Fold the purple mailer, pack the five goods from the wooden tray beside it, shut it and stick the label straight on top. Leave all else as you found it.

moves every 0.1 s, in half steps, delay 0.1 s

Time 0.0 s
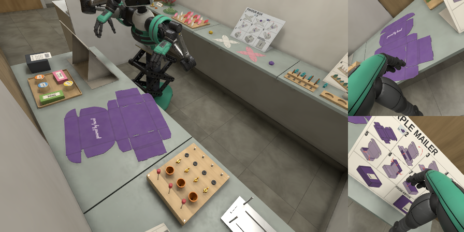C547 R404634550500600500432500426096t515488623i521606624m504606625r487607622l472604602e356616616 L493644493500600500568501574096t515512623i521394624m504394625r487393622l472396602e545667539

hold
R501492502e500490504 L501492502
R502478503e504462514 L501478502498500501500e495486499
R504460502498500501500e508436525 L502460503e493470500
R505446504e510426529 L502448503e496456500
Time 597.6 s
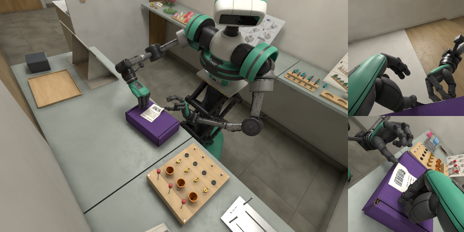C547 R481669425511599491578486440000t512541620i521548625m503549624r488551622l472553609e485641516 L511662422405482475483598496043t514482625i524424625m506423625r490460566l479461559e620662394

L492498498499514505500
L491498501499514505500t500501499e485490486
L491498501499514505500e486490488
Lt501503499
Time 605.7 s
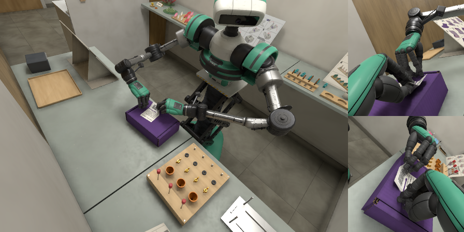C547 R481669424511599490578485440000t514548618i524547625m503548624r488551622l472553609e485641516 L501664415436570532575566507000t514460624i524452625m507448625r490457556l478458551e625626370

L498474485515498505500
L498474485517498506500
L499476487517498506500
L499480487515498505500
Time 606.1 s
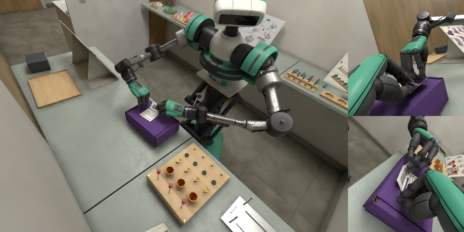C547 R481668424511599490578485440000t514547618i525549625m503548624r488551622l472553609e485641516 L501662413434564540574566515000t514460624i524452625m506448625r490457556l478458551e629633372

L499478487510498506500
L499478487508498505500
L498480489506498503500
L498480489506498503500m499514491
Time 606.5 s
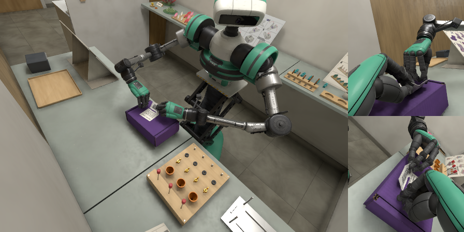C547 R481668424511599490578485439000t514546618i526550626m503548625r488551622l472553609e485641516 L501661412433560544573566521000t514460624i524452625m506449625r490457556l478458551e631639376

Rm500502501 L498478489508498505500
Rt496496501 L497478488508496505500
Ri500501500 L498478489508496505500t508467483m500513492
L497478488508498505500
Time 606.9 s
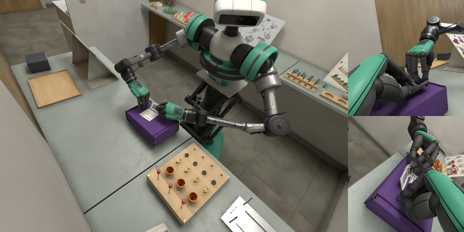C547 R481668424512599490578485439000t514546618i526551626m503549625r488551622l472553609e485641516 L500661411432557547572565525000t514461624i524452625m505449625r490457556l478458551e632642377

Ri499500500 L497478488508498505500
Ri499499500 L497478488506498503500t505467483
Rt495497502i498498500 L498480492
Ri499497499
